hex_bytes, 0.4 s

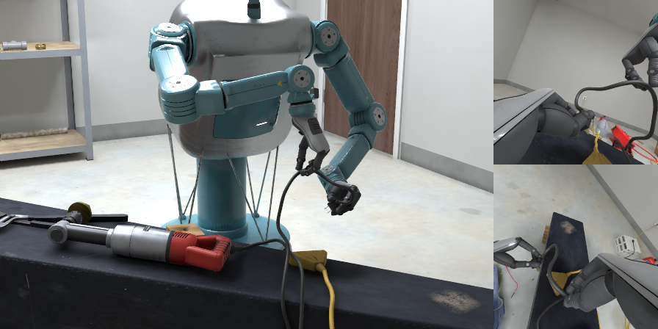R 143 472 1646, -28 91 30, 62 41 -67, 3, tips 13 31 126, 20 49 125, 8 50 127. L 228 598 1705, -47 32 -82, -77 31 56, 0, tips 48 -48 116, 17 -61 127, 5 -38 116. Camera 1101, 0 27 96, 100 0 0

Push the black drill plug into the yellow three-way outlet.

7807727B57F582C897FFF80080080080080080080080080086F7827ED5CD76BABDFFF800800800800800800800800800
